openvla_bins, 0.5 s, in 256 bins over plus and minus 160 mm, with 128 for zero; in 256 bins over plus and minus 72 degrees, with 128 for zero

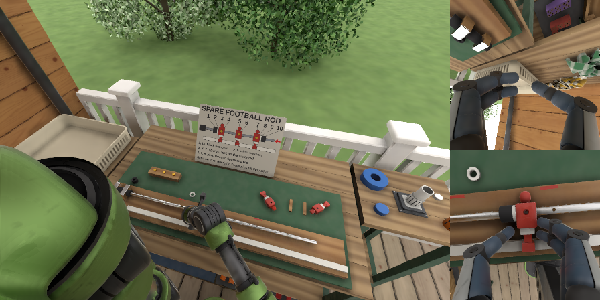R -93 277 808, 10 40 91, 96 19 -19, 36, tips 0 -26 145, 12 28 147, -12 26 146. L -548 186 718, -42 17 89, -75 48 -45, 18, tips 0 18 130, 12 -17 130, -12 -17 130. Base. Head 29 47. Camera 837, 0 -68 -73

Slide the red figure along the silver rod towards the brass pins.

65 115 140 128 128 128 70 128 128 128 128 127 128 128 128 128 128 128 128 128 128 128 37 128 128 128 128 128 128 128 128 128 128 128 128 128 128
